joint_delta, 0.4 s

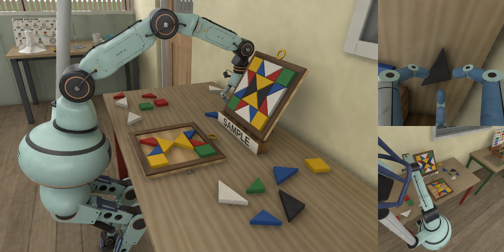R joints 7 41 61 1 67 12, 609 -72 852, 0 0 -100, 95 -33 0, 50, tips 0 -33 134, 28 16 134, -29 16 134. Torso joints 155. Base. Camera -36 -1009 1323, 36 81 -47, 92 -39 2

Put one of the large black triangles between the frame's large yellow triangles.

R502503521504471491501i500500500m500500500
